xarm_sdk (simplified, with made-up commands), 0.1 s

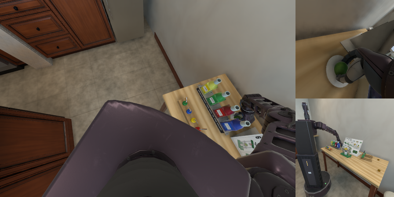R 444 -481 19, 0 0 -100, -47 -89 0, 39, tips 13 13 104, 20 63 105, 5 65 105, -8 33 54, -18 33 49. Base. Camera 98 21 682, 28 15 -95, 45 -89 0
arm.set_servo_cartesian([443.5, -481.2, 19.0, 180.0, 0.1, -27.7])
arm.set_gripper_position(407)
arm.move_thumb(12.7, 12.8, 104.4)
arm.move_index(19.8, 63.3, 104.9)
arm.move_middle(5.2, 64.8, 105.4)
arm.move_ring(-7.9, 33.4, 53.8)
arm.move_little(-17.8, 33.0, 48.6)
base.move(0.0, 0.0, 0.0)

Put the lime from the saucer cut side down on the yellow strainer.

arm.set_servo_cartesian([443.4, -481.1, 32.0, 180.2, 0.0, -27.5])
arm.set_gripper_position(249)
arm.move_thumb(12.7, 18.8, 103.7)
arm.move_index(19.6, 61.5, 104.5)
arm.move_middle(5.2, 61.8, 104.7)
arm.move_ring(-8.0, 33.4, 52.5)
arm.move_little(-17.2, 33.0, 47.5)
